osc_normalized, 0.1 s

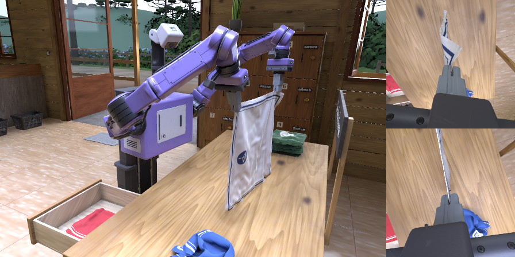R 526 -151 1236, 4 42 -91, 100 1 5, 2. L 526 208 1254, 5 -10 -99, 97 -23 7, 2. Base. Camera 910 -903 1414, -56 77 -29, 80 60 2

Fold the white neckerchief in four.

[0.033, 0.001, 0.006, -0.011, -0.009, 0.001, 1.00, 0.030, 0.000, 0.001, -0.011, -0.009, 0.001, 1.00, 0.000, 0.000, 0.000]
